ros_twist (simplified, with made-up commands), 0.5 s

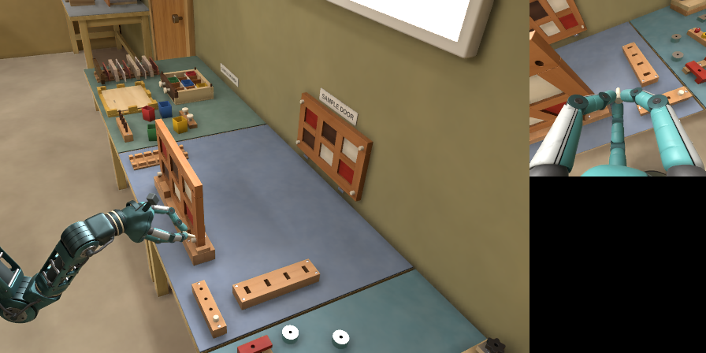R 366 -416 183, 51 -69 -51, -79 -14 -59, 8, tips 0 -11 152, 12 7 152, -11 6 152. Base. Camera -354 -858 939, 78 25 -57, 33 -94 4

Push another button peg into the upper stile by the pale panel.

twist: {linear: {x: 0.095, y: 0.097, z: 0.101}, angular: {x: -0.93, y: -0.30, z: 0.38}}
gripper: {position: 0.023}
thumb: {thumb_x: 0.002, thumb_y: -0.002, thumb_z: 0.002}
index: {index_x: 0.000, index_y: -0.002, index_z: 0.000}
middle: {middle_x: 0.000, middle_y: 0.000, middle_z: 0.000}
cmd_vel: {linear: {x: 0.000, y: 0.000}, angular: {z: 0.000}}
